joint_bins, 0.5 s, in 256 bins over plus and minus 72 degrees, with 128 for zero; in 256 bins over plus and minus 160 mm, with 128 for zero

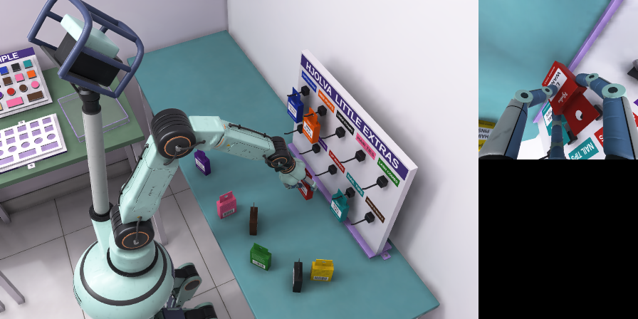R joints 6 11 107 11 25 -15, 543 -39 951, 45 2 -89, 89 1 45, 47, tips 0 -10 147, 38 18 148, -38 18 148. Torso joints 185. Base. Camera -35 -839 2231, 26 59 -76, 91 -42 -2

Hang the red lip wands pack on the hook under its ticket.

130 130 125 130 129 125 57 128 128 128 128 128 128 128 128 128 128 128 128 128
